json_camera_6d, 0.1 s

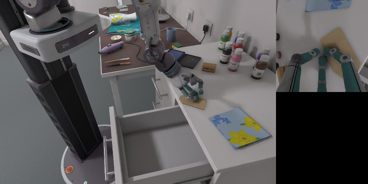R 219 7 633, 73 61 32, -68 54 50, 11, tips 0 -13 123, 10 6 122, -11 6 123. Camera 453, -7 -75 -66
{"arm": {"position": [0.219, 0.007, 0.633], "rotation": [-0.131, 0.575, -0.807, -0.675, 0.544, 0.498], "gripper": 0.011, "thumb": [0.000, -0.013, 0.123], "index": [0.010, 0.006, 0.122], "middle": [-0.011, 0.006, 0.123]}}

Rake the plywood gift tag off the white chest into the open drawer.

{"arm": {"position": [0.199, 0.030, 0.613], "rotation": [-0.200, 0.571, -0.796, -0.674, 0.510, 0.535], "gripper": 0.017, "thumb": [0.000, -0.013, 0.123], "index": [0.016, 0.009, 0.125], "middle": [-0.013, 0.008, 0.124]}}
